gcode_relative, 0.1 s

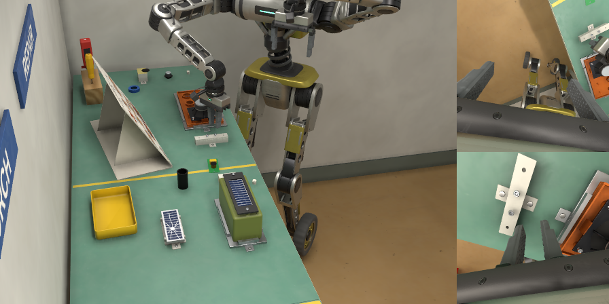R 393 -72 58, 0 0 -100, -27 -96 0, 24. L 356 191 386, 0 0 -100, 0 -100 0, 110. Base. Camera 1948 805 1090, -74 -39 -54, -47 88 1

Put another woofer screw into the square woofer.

T1 G91 G1 X8.6 Y5.4 Z-4.6 A-0.1 B0.1 C3.2 S23.9
